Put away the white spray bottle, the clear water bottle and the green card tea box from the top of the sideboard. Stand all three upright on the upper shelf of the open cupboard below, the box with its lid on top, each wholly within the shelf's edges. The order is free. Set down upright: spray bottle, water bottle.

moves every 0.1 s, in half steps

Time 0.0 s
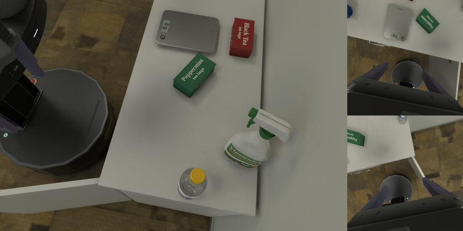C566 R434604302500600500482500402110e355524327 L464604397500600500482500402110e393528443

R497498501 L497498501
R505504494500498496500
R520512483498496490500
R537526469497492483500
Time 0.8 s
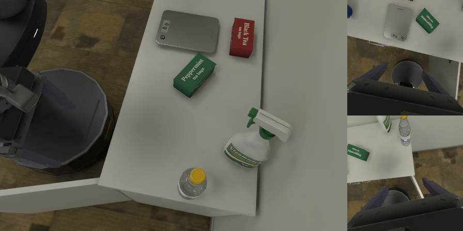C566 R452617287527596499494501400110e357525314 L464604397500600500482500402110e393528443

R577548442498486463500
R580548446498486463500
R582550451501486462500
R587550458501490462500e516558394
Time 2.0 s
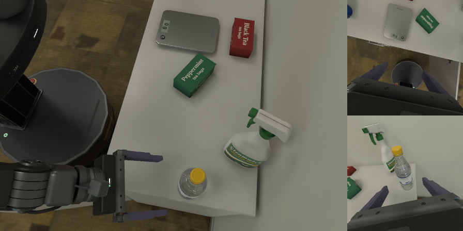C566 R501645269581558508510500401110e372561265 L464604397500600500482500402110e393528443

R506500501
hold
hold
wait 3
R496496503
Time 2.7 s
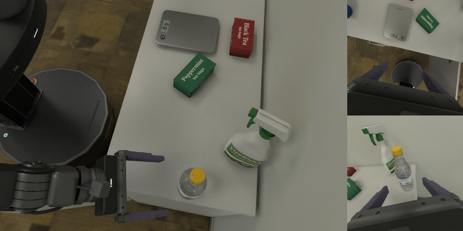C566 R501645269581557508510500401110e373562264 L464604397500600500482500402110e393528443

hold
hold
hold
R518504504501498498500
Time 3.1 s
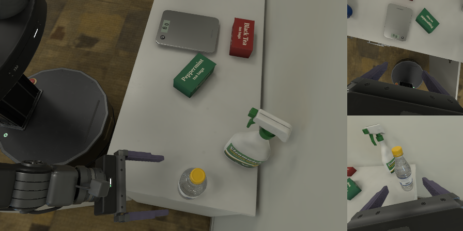C566 R501645269581557508510500401110e373562264 L464604397500600500482500402110e393528443

R538512505501498498488
R556518508499498497500
R569520509499498497500
R569520509
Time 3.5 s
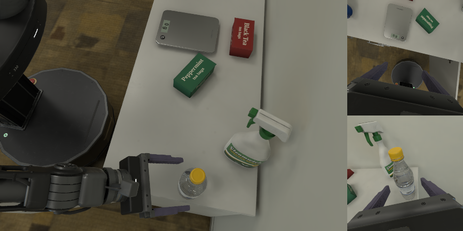C566 R515649270582556511513500401098e383569264 L464604397500600500482500402110e393528443

R562516510
R547510510
R532506507
R516502503
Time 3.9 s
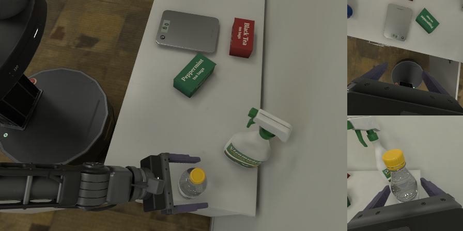C566 R524652272582556510513500401098e392575266 L464604397500600500482500402110e393528443

hold
hold
R498498499500498500460
R498498499500498500460
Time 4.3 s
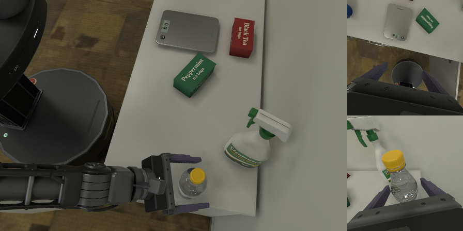C566 R525652271582556511513500401098e393576266 L464604397500600500482500402110e393528443

R497498501500500500460
hold
R499498502500500500462
R499498502
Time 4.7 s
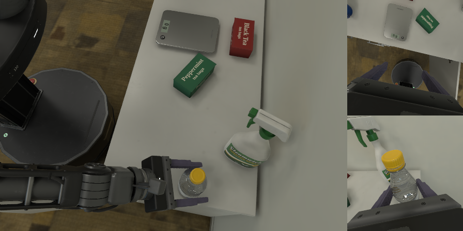C566 R525652272582556511513500401068e393576266 L464604397500600500482500402110e393528443

hold
hold
R499494502
R499480502
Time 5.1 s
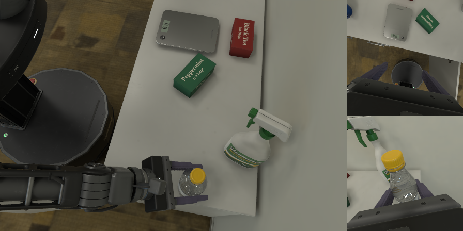C566 R525652272582556511513500401062e393576266 L464604397500600500482500402110e393528443

R497464501
R499456502
R497462501
R499476502
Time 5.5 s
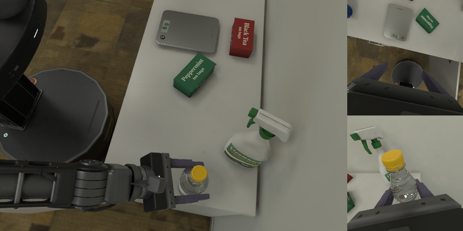C566 R524645272582556511513500401062e391572267 L464604397500600500482500402110e393528443

hold
R499494502
hold
R495494502
R480494508499498497500
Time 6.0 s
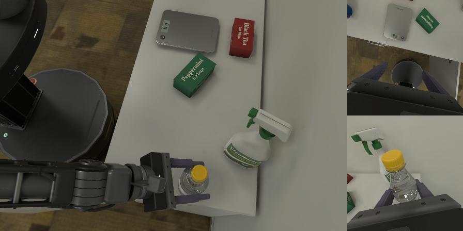C566 R524645272582556511513500401062e391572267 L464604397500600500482500402110e393528443

R461496516498494499500
R435496524500490500500
R414496529500486500500
R402498536500484500500
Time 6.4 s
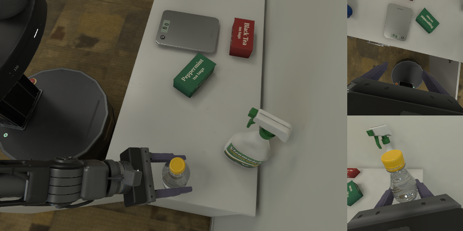C566 R514644275582556515518500402062e380569263 L464604397500600500482500402110e393528443

R398498539500482500500
R396498540502482501500
R396498540502482501500
R396500540500482500500
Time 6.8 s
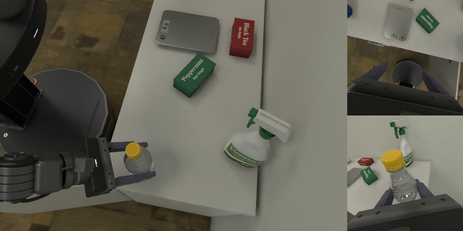C566 R489645285579556526531500405062e360569259 L464604397500600500482500402110e393528443

R396500540500482500500
R396500540501484498500
R397500538501484498500
R404502537502484501500
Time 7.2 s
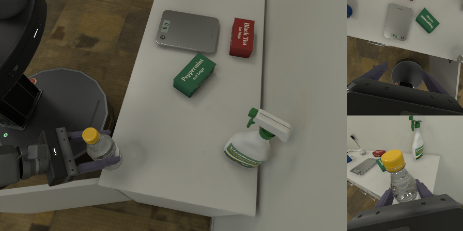C566 R466645293575556535542499409062e338573259 L464604397500600500482500402110e393528443

R414504534502486501500
R433504527501488498500
R449506522501492498500
R467512517500494500500
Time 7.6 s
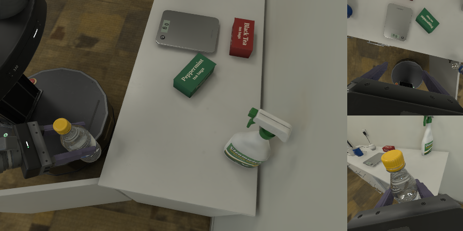C566 R453647298573556540549499413062e324579262 L464604397500600500482500402110e393528442

R481522515
R490546520
R496568527
R498582532
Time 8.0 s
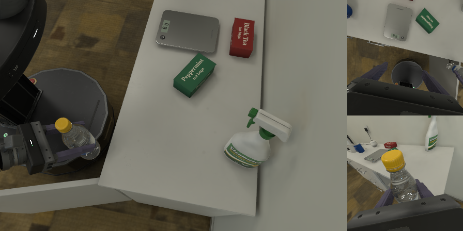C566 R449655302572555542551499414062e326583260 L464604397500600500482500402110e393528443

R498592537
R498596537
R499598538
R502598537
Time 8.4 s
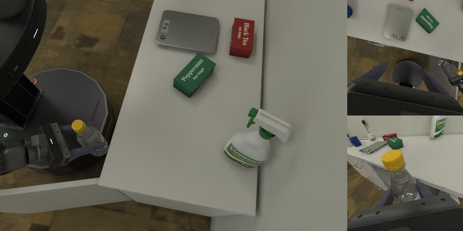C566 R450679311572555542551499414062e339592254 L464604397500600500482500402110e393528443

R506596538
R513594537501502503500
R522592537
R533586536499502502500
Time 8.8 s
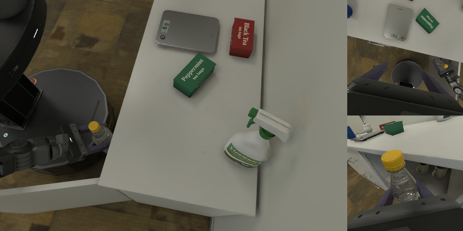C566 R454701319572555542550500413062e355608252 L464604397500600500482500402110e393528443

R545580535497504501500
R559572534499504502500
R574562532499506502500
R584546528499506502500
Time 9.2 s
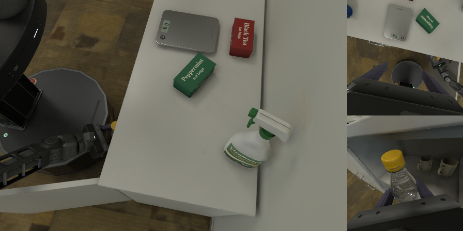C566 R467719327573555539547500412062e373623257 L464604397500600500482500402110e393528443

R592534525499506502500
R590524520500508500500
R581518517500508500500
R565512512
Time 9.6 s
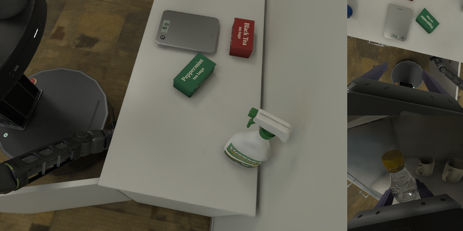C566 R485726331575556536543500410062e390630266 L464604397500600500482500402110e393528443

R551508509498504499500
R537508507
R527510504500504500500
R519516503
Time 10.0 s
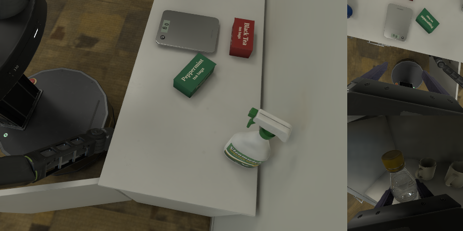C566 R496730333576556534541500409062e396633272 L464604397500600500482500402110e393528443

R513520502
R506520501
R500518500e488528510
R498510499e490520506
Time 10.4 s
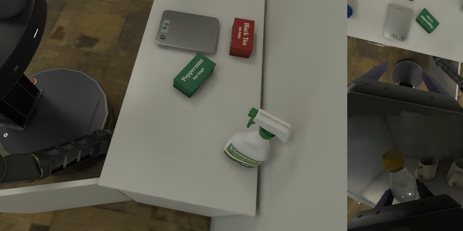C566 R498735334576556533540500408062e395639275 L464604397500600500482500402110e393528443

hold
hold
R498504499500500500533
hold
hold
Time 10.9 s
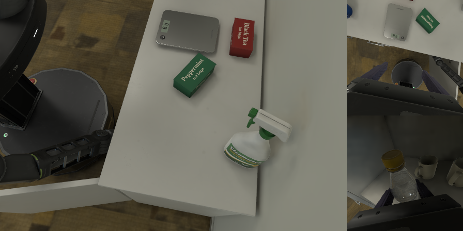C566 R498735334576556533540500408062e395640275 L464604397500600500482500402110e393528443

hold
hold
hold
hold
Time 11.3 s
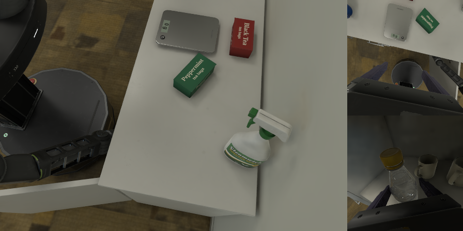C566 R498736333576556533540500408093e395640275 L464604397500600500482500402110e393528443

hold
R496496500
R483492494
R468488484
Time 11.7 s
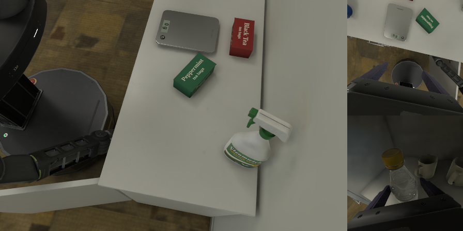C566 R497735333576556533540500408095e394640274 L464604397500600500482500402110e393528443

R446482478
R432476471
R427472471500498500500
R426464475500496500500
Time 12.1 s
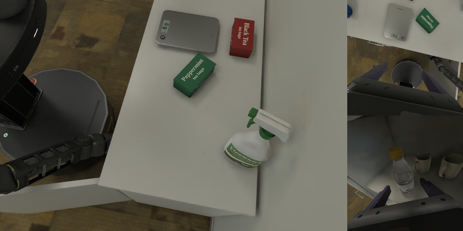C566 R483730327576556533540500409095e384633265 L464604397500600500482500402110e393528443

R426448492500488500500
R426434510500480500500
R428424525499476502500
R430420530499472502500
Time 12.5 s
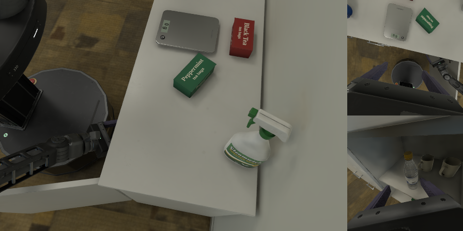C566 R466717328571557542551499414095e375619256 L464604397500600500482500402110e393528443

R430418533500470500500
R431416531500472500500
R435414533501472503500
R440412535502470501500
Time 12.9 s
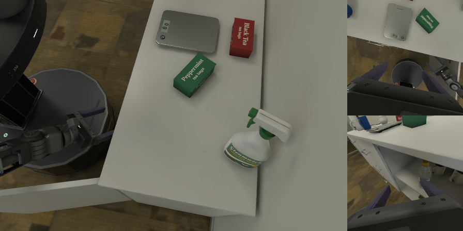C566 R451699334560558555568500426095e366602252 L464604397500600500482500402110e393528442

R450410533500472500500
R460408532500474500500
R478414531500478500500
R498422526500482500500
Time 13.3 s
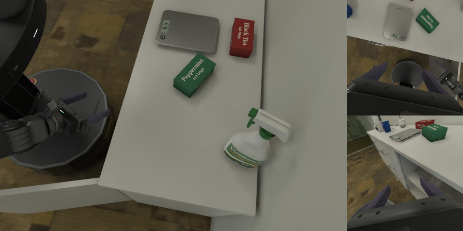C566 R443680341549559565580500440095e357591252 L464604397500600500482500402110e393528442

R526432524500488500500
R552440521500492500515
R574448521499496502500
R591454518497500501500
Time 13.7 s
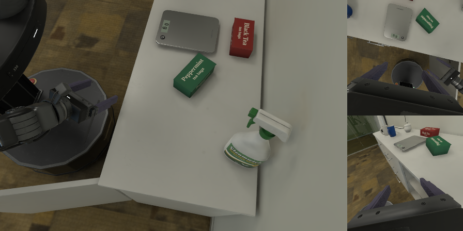C566 R453667345544560567584500446096e366584254 L464604397500600500482500402110e393528442

R599462517497502501500
R601468516497504501500
R602474515497506501500
R601476512497506501500
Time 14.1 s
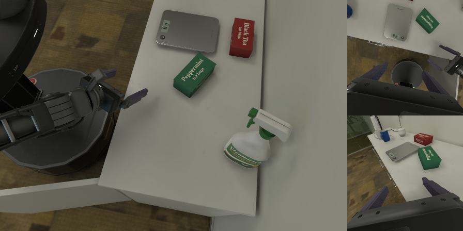C566 R476660348544562565583500444110e384581260 L464604397500600500482500402110e393528443

R602480510496506503500
R602482510495506502500
R600482509496506500500
R598484508496508500500
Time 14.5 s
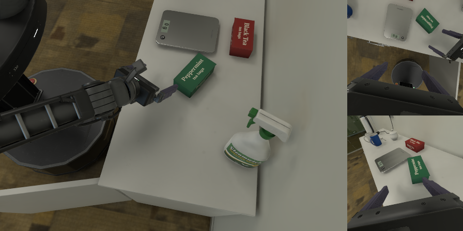C566 R499656350545564562581501441110e400582268 L464604397500600500482500402110e393528443

R583488507
R568488507497506501500
R550492502
R532494502498504499500
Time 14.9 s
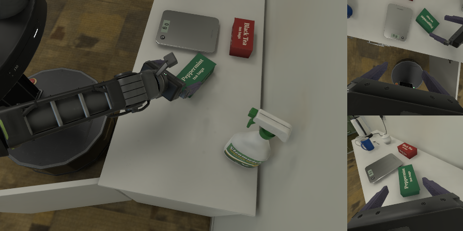C566 R514654352546566560579501438110e410585276 L464604397500600500482500402110e393528443

R515498501498502499500
R503498499
hold
hold
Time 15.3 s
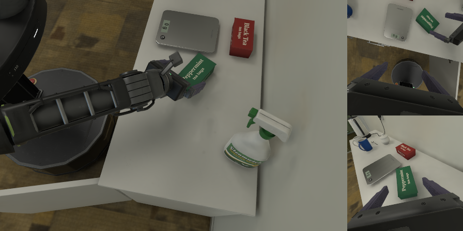C566 R517653352547566559578500437110e411585277 L464604397500600500482500402110e393528443

R505508509
R511520519
R517532529
R523540531498500499496
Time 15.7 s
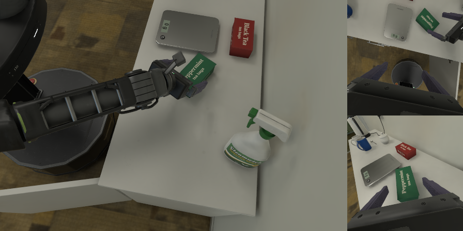C566 R519657354547566559578500437110e414588280 L464604397500600500482500402110e393528443

R523542534
R522540533
R520536528
R517532524
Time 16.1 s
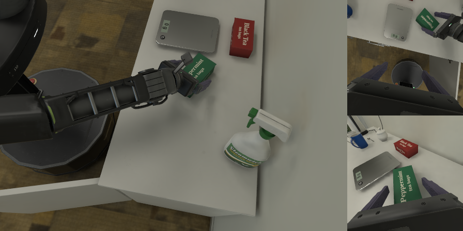C566 R525667362547566559578500438106e420595287 L464604397500600500482500402110e393528443

R513526520
R508518515
hold
R499500502
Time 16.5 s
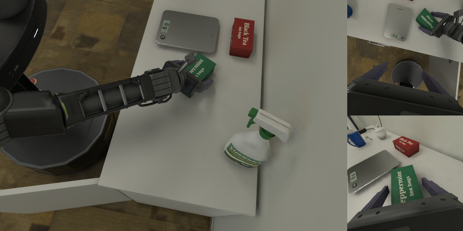C566 R527672365547566558578500438106e423598291 L464604397500600500482500402110e393528443

hold
R500498500500500500460
hold
hold
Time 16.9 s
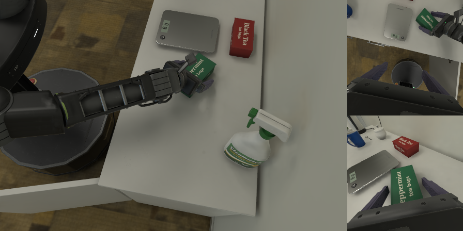C566 R527672365547566558578500437106e423598291 L464604397500600500482500402110e393528443

hold
hold
hold
hold
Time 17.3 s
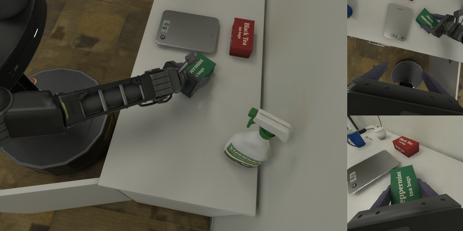C566 R527672365547566558578500438076e423598291 L464604397500600500482500402110e393528443

hold
R497494501
R497480501
R500466500
